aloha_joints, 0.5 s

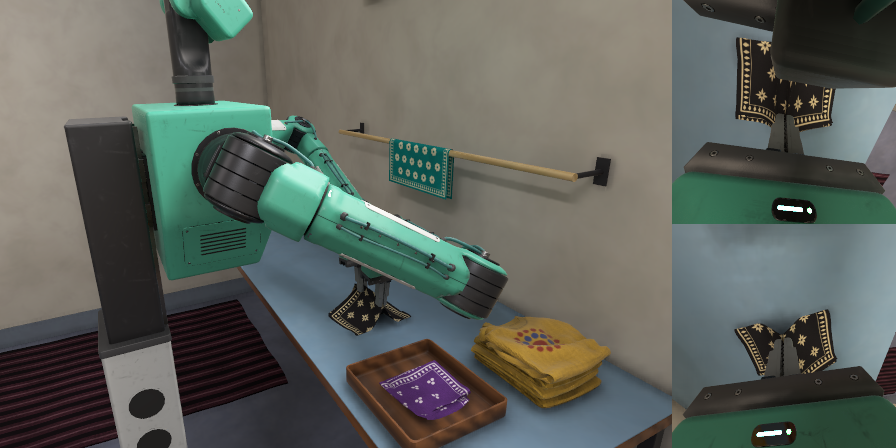R joints 59 25 -87 106 61 -81 -9, 470 -11 74, 0 12 -99, -100 1 0, 2. L joints 88 29 -122 111 76 -53 -4, 468 85 75, -1 -13 -99, -100 1 1, 2. Torso joints 737. Base. Camera -109 -902 637, 43 85 -31, 89 -46 -3
[1.530, 0.502, -2.128, 1.935, 1.319, -0.925, -0.069, 0.02, 1.030, 0.428, -1.517, 1.842, 1.070, -1.417, -0.155, 0.02, 0.737, 0.000, 0.000, 0.000]

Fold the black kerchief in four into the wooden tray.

[1.640, 0.503, -2.041, 2.007, 1.449, -1.026, -0.064, 0.00, 1.129, 0.483, -1.451, 1.959, 1.191, -1.514, -0.123, 0.00, 0.737, 0.000, 0.000, 0.000]
